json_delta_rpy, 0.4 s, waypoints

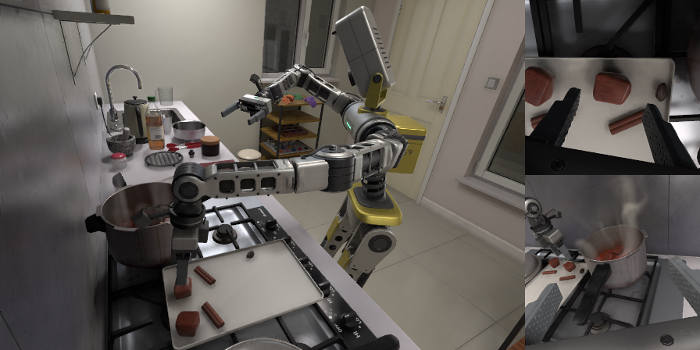R 501 77 331, 53 80 -27, 84 -55 1, 110. L 540 549 123, 13 4 -99, 27 -96 0, 65. Base. Camera 354 988 582, 5 -89 -45, -99 -8 6

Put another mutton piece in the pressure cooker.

{"right": {"position": {"x": 0.1, "y": 0.1, "z": -0.1}}, "left": {"position": {"x": 2.0, "y": -0.1, "z": -48.8}, "rotation": {"roll": -0.5, "pitch": 0.0, "yaw": 0.0}}}
